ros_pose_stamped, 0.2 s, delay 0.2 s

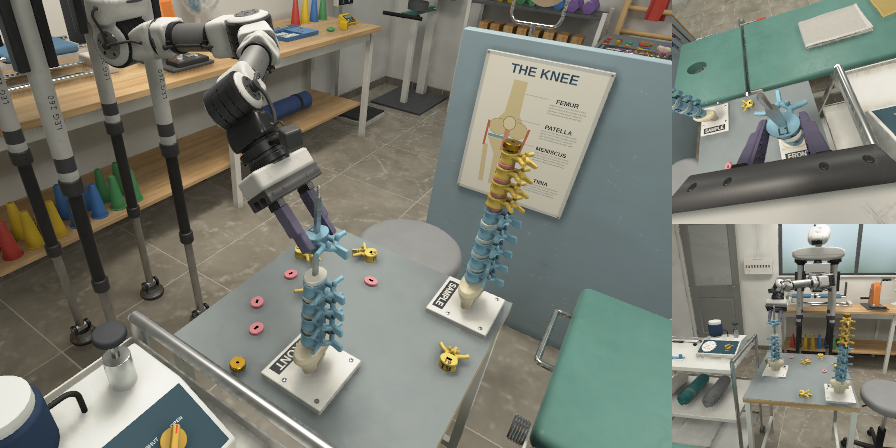R 970 -227 1020, 69 -2 -73, -3 -100 0, 42. Base. Camera 1281 -673 1407, -44 70 -56, 83 56 5
pose: {position: {x: 0.9701, y: -0.2272, z: 1.0196}, orientation: {x: 0.929, y: -0.014, z: 0.370, w: 0.004}}
gripper: {position: 0.0421}
base: {forward: 0.0000, left: 0.0000, turn_left: 0.000}

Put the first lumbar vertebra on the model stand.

pose: {position: {x: 0.9702, y: -0.2270, z: 0.9695}, orientation: {x: 0.929, y: -0.018, z: 0.370, w: 0.006}}
gripper: {position: 0.0561}
base: {forward: 0.0001, left: 0.0000, turn_left: 0.000}
